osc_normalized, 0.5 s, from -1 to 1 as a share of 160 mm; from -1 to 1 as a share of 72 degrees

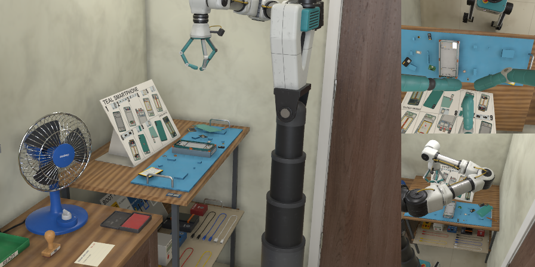R 415 -118 369, 0 1 -100, 31 95 1, 19, tips 0 -16 167, 13 8 167, -13 8 167. Base. Camera -507 1681 809, 43 -84 -32, -89 -46 1

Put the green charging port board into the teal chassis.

[0.042, -0.366, 0.001, 0.002, 0.003, -0.042, 0.79, 0.000, 0.000, 0.000, 0.000, 0.000, 0.000, 0.000, 0.000, 0.000, 0.000, 0.000, 0.000]
